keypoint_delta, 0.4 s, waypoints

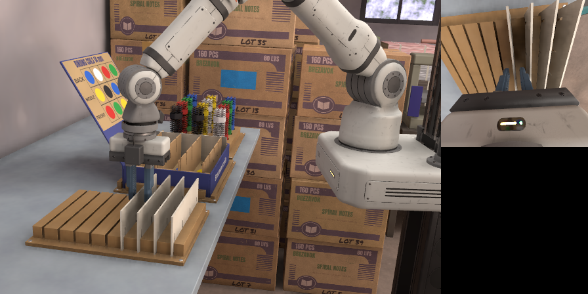R -147 373 914, 0 100 0, 98 0 -18, 22. Base. Camera 447, 1 28 96, 100 -4 0

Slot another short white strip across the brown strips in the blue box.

R501514501498501498498501498 B500500500
